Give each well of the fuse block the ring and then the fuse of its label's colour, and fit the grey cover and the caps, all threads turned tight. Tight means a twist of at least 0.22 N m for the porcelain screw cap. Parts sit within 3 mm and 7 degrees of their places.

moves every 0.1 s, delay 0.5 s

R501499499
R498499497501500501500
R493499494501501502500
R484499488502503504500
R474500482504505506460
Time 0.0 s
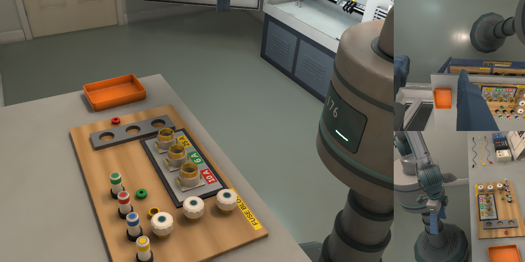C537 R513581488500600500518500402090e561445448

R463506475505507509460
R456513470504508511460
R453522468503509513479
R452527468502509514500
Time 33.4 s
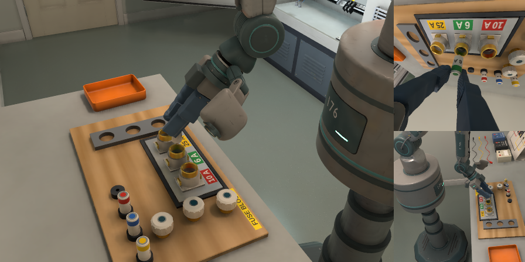C537 R482612401438578493512501401020e523467406

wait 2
R501499500499501500500
R501500500
R501504501498502500500
R501508501498502500500
R501512501499502500500
R500513500
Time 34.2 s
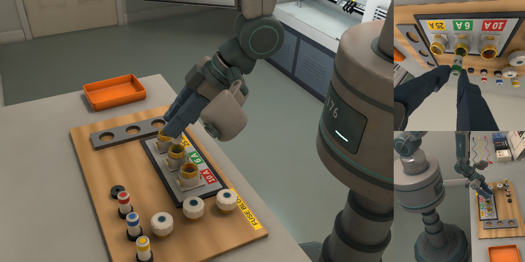C537 R482612401438578493512500401020e523467406

R501513500500501500500
R501511500
R501509500
R501506500
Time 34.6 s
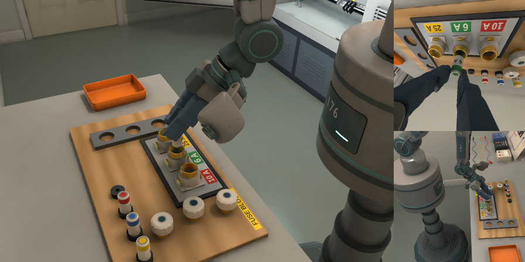C537 R482615402438578492509498400020e522469406

hold
R501501500
hold
R501499500
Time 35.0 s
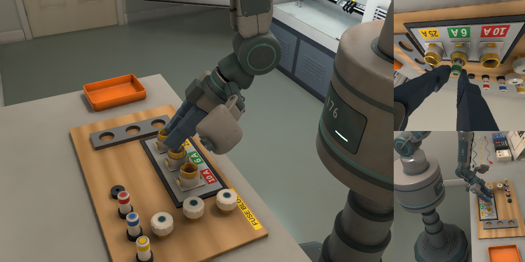C537 R482621402438578493508498400020e517475406

hold
hold
R501499500500500500510
hold
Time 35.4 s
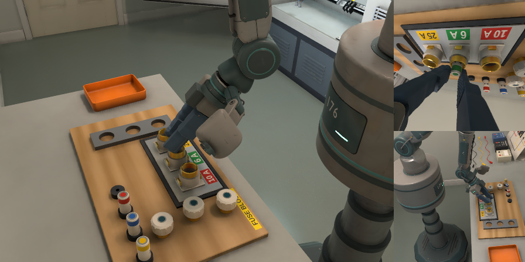C537 R482622402438578493508498400020e516477405

hold
hold
hold
hold
R501495500
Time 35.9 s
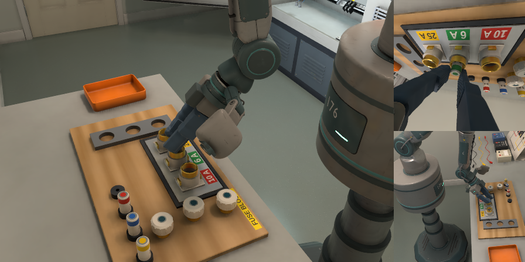C537 R482622402438578493508498400027e516477405

R500491499
R497486494500498500500
R494485487500497500500
R487487477500494500500
R482492467501493500500
R477496460501491500500
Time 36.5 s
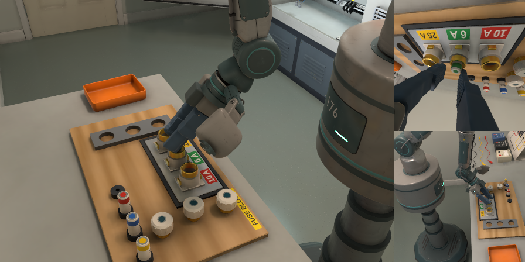C537 R482621402438578493508498400030e516477405

R475498456501491500500
R474499456500491500500
R475499457500491501500
R479499463500493501500
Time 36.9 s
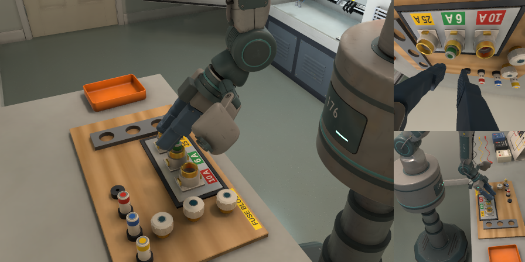C537 R478616395439578490514498401030e520472403

R484499471500494500500
R490501482500496500500
R495503491
R499504497
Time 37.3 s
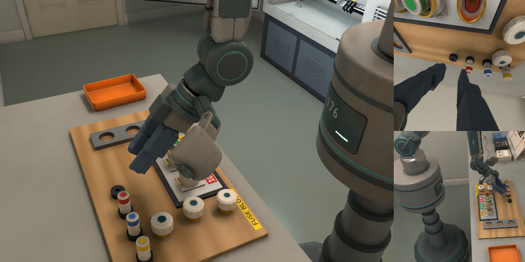C537 R467616377441579483526499403030e522472393

R500503499
R501502500
R501502501
hold
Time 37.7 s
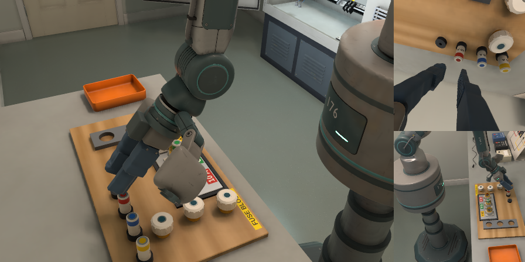C537 R460617366442579480533500406030e522474388

R501500501
hold
hold
hold
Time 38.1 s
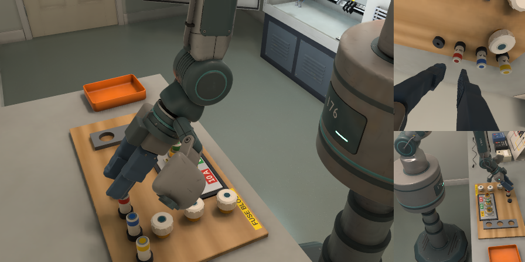C537 R460619366441578479533500406030e521476387

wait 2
R501502501
R501506501
R500510501
R500511501
R501510502
R501507502
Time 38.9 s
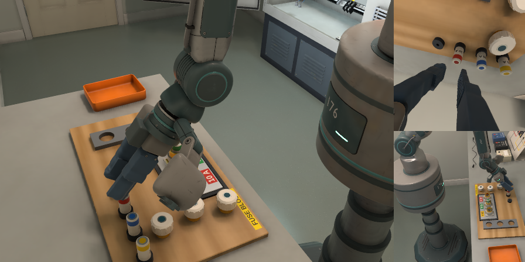C537 R460619366441578479533500406030e521477387

R500504502
R500502502
hold
R501499501
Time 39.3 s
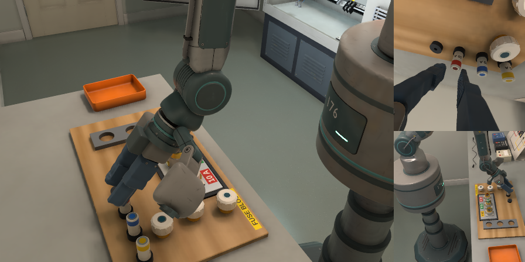C537 R460624366441578479533500406030e518481386

hold
hold
R501499500500500500487
hold
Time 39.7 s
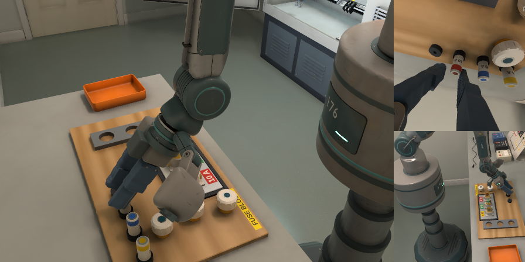C537 R460626367441578479533500406030e517483386

hold
R501498501
hold
R501498501500500500497
R501499501500500500497
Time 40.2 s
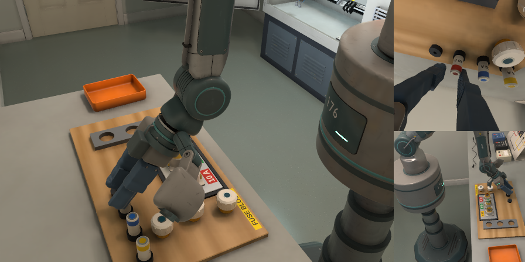C537 R460626367441578479533500406030e517483386

R501499501500500500497
R501499501500501500497
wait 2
R501493501500500500497
R502486501500500500497
R508478505
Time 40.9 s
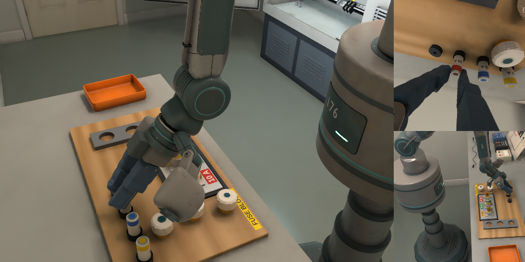C537 R460626367442578479533500406020e517483386

R515473510
R525470518500501500497
R534472524500502500497
R541479528500503500497
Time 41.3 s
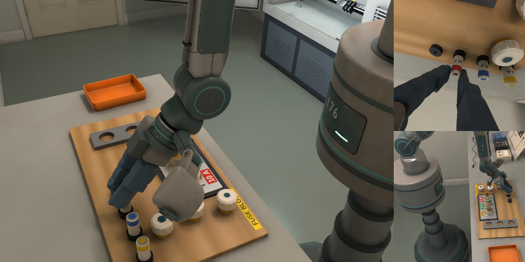C537 R460625367441579480532500405020e517482386

R543487529500504500497
R540494528500504500500
R534498524500503500500
R523501516501502500497
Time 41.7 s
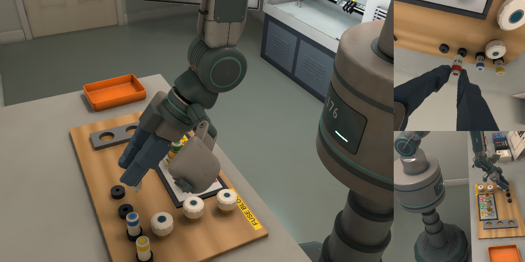C537 R467614372441579480531500405020e523472389

R514503510
R507505504500501500500
R503505501500501500497
R501504500500500500497
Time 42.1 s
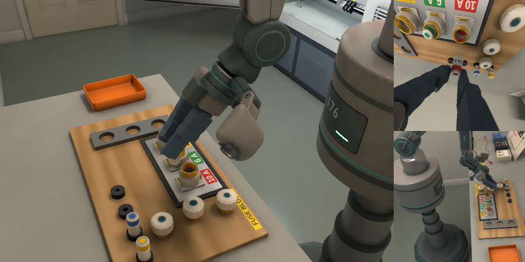C537 R485609384440578483527500404020e528464396

R501502500
R501501501500500500497
hold
hold
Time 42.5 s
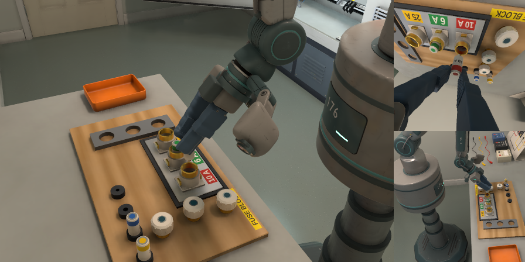C537 R489611386440579485525500403020e526466396

hold
hold
hold
hold
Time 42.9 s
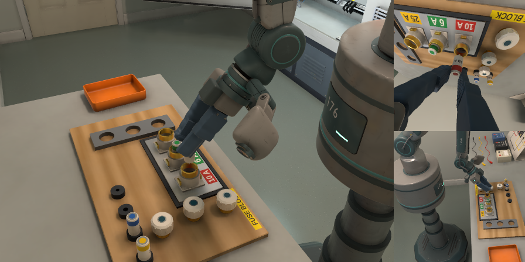C537 R489613387440579485525500403020e525467396

R501499500499501500500
R500500500
R500504500498502499500
R500508501498503499500
R501512501499502499497
R501513501
R501513500
R501511500
